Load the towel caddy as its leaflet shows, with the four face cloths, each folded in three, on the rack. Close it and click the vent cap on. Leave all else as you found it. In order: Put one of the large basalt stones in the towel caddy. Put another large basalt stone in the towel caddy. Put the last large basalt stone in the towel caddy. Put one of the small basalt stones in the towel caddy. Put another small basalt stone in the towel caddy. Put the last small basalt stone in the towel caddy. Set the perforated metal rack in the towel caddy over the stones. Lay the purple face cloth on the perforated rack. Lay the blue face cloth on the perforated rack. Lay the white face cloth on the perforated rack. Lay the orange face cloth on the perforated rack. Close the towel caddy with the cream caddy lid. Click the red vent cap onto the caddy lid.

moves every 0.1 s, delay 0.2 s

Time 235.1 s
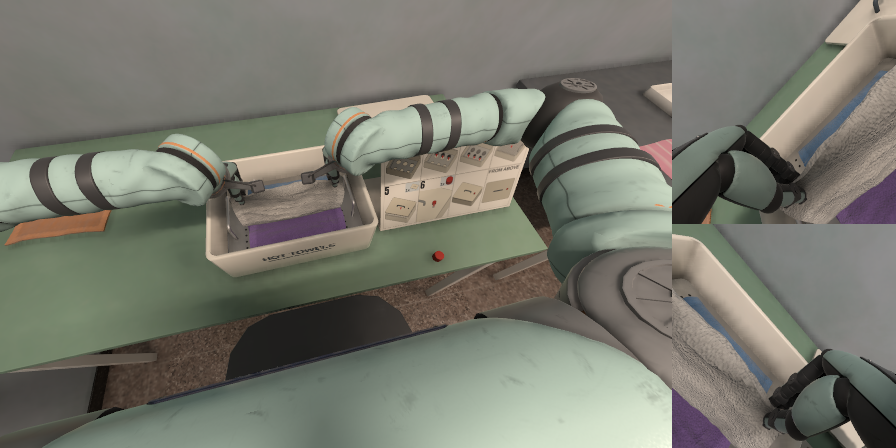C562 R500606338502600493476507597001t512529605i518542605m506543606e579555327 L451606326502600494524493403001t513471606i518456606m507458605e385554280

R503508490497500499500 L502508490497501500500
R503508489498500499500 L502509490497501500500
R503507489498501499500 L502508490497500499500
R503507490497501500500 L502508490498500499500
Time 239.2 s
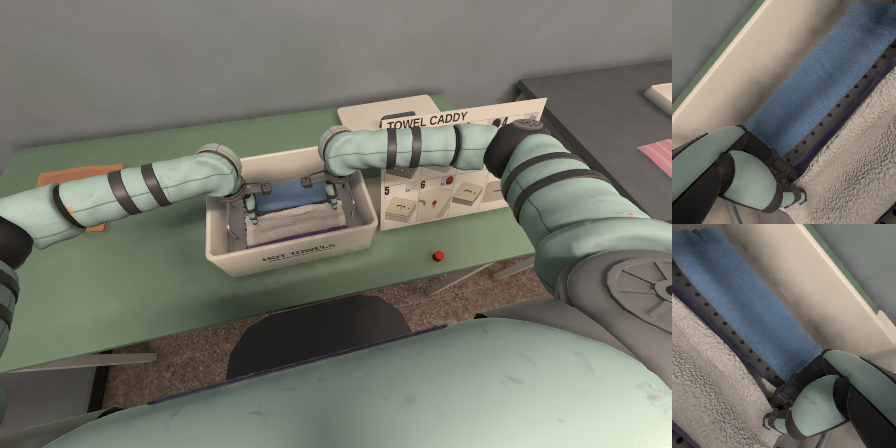C562 R500632340510591460479541589001t512529605i518541605m506543606e574569325 L450632329509591460521459411001t513471606i518457606m507458605e391567282

hold
hold
R501499500 L500500500
R501500501500501500500 L499500502
R500500502 L499500502
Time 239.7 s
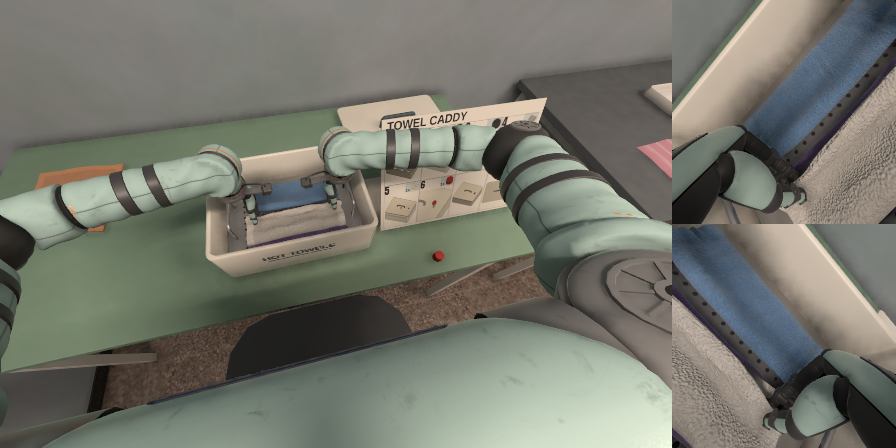C562 R500632340510591461479541589001t512529605i518541605m506543606e574570325 L450632329509591460521459411001t513471606i518457606m507458605e391567282

R500500502 L499501502
R500500501
hold
R501498499500500501500
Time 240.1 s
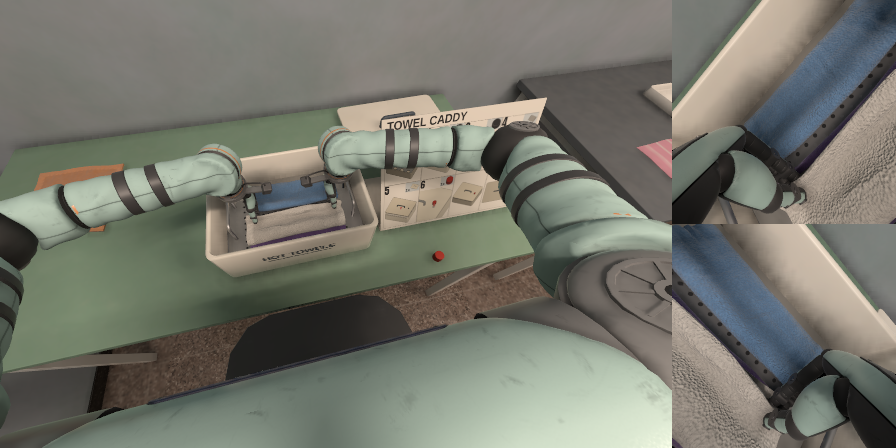C562 R500633342509591460480541589001t512529605i518541605m506543606e574570325 L450633330509591460521459411001t513471606i518457606m507458605e392568282

hold
hold
R500499499 Lt503468485
Rt503522491i498490495m498496497 Lt502477490i498512494m497504497
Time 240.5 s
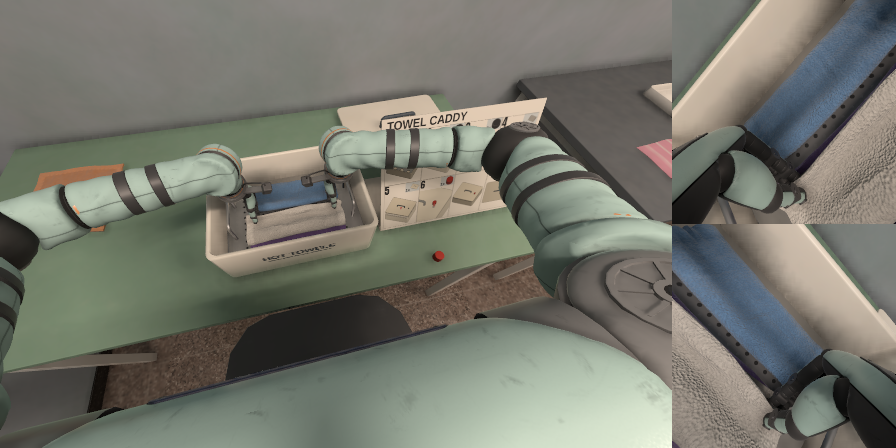C562 R500633342509591460480541589001t512529605i518541605m506543606e574570325 L450633330509591460521459411001t513471606i518457606m507458605e392568282

Rt502505497i499505500m498507499 Lt500495497i500497499m496491501
Rt501493500i500515501m499512500 Lt500507498i501487500m498487500
Rt502490500i502516500m499513500 Lt501509499i502485500m499487500
Rt501488500i502515498m499511500 Lt500511499i502485499m499488499
Rt500494500i501507499m499506500 Lt500506500i501494499m499494500
